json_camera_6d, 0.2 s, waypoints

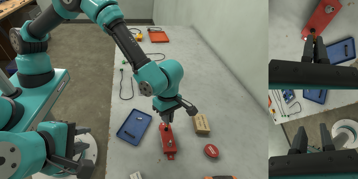R -136 124 377, 39 9 92, -6 100 -7, 30. L 127 113 568, 11 86 51, -88 32 -35, 6. Camera 565, 2 -72 -70
{"right": {"position": [-0.136, 0.124, 0.377], "rotation": [0.918, 0.031, -0.396, -0.065, 0.995, -0.071], "gripper": 0.030}, "left": {"position": [0.127, 0.113, 0.568], "rotation": [0.467, 0.405, -0.786, -0.878, 0.323, -0.355], "gripper": 0.006}}

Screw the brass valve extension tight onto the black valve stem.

{"right": {"position": [-0.136, 0.124, 0.377], "rotation": [0.918, 0.031, -0.396, -0.064, 0.995, -0.071], "gripper": 0.030}, "left": {"position": [0.131, 0.112, 0.569], "rotation": [0.171, 0.480, -0.861, -0.985, 0.114, -0.132], "gripper": 0.000}}
